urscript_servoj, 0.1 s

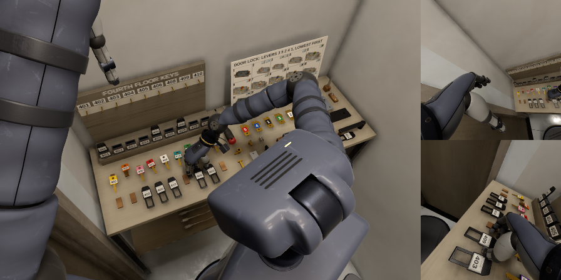R joints 76 52 -116 94 125 -30 -51, 441 -182 23, -24 11 -97, 42 91 0, 23, tips 15 20 124, 15 73 126, 6 44 74, -10 40 66, -22 39 60. L joints 155 12 -91 59 112 -108 50, 413 48 762, 0 0 -100, -100 0 0, 96, tips 15 12 123, 21 -106 124, 4 -106 125, -13 -107 122, -28 -104 102. Torso joints 816. Base. Camera 53 176 1061, 37 -40 -84, -73 -69 1
servoj([1.3180, 0.9162, -2.0205, 1.6421, 2.1855, -0.5189, -0.8835]) # right
rq_move(193) # right
set_thumb([0.015, 0.020, 0.124]) # right
set_index([0.015, 0.073, 0.126]) # right
set_middle([0.006, 0.044, 0.074]) # right
set_ring([-0.010, 0.040, 0.066]) # right
set_little([-0.022, 0.039, 0.060]) # right
servoj([2.7108, 0.2137, -1.5964, 1.0288, 1.9553, -1.8812, 0.8704]) # left
rq_move(0) # left
set_thumb([0.015, 0.012, 0.123]) # left
set_index([0.021, -0.106, 0.124]) # left
set_middle([0.004, -0.106, 0.125]) # left
set_ring([-0.013, -0.107, 0.122]) # left
set_little([-0.028, -0.104, 0.102]) # left
set_torso([0.816])
set_base([0.000, 0.000, 0.0000])

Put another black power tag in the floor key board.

servoj([1.3177, 0.9038, -2.0417, 1.6296, 2.2106, -0.4999, -0.9106]) # right
rq_move(192) # right
set_thumb([0.016, 0.020, 0.124]) # right
set_ring([-0.010, 0.040, 0.065]) # right
set_little([-0.021, 0.039, 0.059]) # right
servoj([2.7124, 0.2124, -1.5958, 1.0264, 1.9559, -1.8831, 0.8697]) # left
set_base([0.000, 0.000, -0.0001])
